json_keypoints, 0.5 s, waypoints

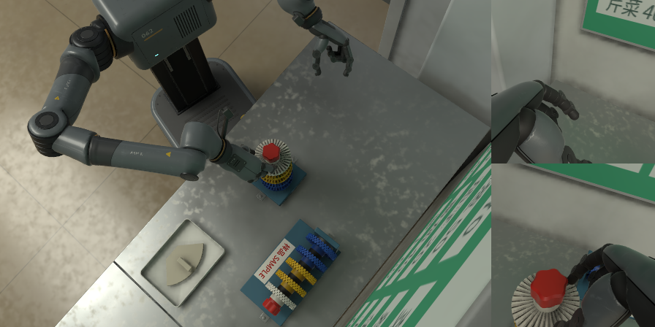R 581 -14 249, -12 37 -92, 98 20 -4, 32, tips 17 14 123, 27 81 125, 6 44 75, -13 40 67. L 490 284 272, 54 -44 -72, -55 -83 10, 37, tips 17 -10 123, 27 -83 125, 6 -44 75, -13 -40 67. Base. Camera 978 -139 1534, -31 7 -95, 55 82 -12
{"right": {"points": [595.1, -57.4, 360.0, 555.7, -18.9, 250.3, 606.8, -8.3, 248.1], "thumb": [17.3, 13.6, 123.4], "index": [26.6, 80.8, 124.9], "middle": [5.6, 43.9, 74.8], "ring": [-13.1, 40.2, 67.0]}, "left": {"points": [425.2, 337.1, 358.0, 474.7, 260.8, 274.7, 505.8, 308.1, 269.3], "thumb": [17.2, -9.9, 123.2], "index": [26.8, -82.8, 124.9], "middle": [5.6, -43.8, 75.1], "ring": [-13.1, -40.2, 66.8]}, "base": [0.0, 0.0, 0.000]}

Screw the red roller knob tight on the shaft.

{"right": {"points": [594.5, -25.5, 360.7, 555.9, 13.9, 251.1, 606.1, 24.0, 249.0], "thumb": [17.1, 13.5, 123.4], "index": [26.3, 79.2, 124.7], "ring": [-13.1, 40.1, 67.0]}, "left": {"points": [423.6, 339.1, 358.7, 473.4, 263.1, 275.4, 504.3, 310.2, 270.1], "thumb": [17.4, -9.5, 123.2], "index": [26.9, -82.7, 124.9], "middle": [5.6, -43.9, 75.2], "ring": [-13.4, -40.9, 66.1]}, "base": [-0.2, 0.0, -0.003]}
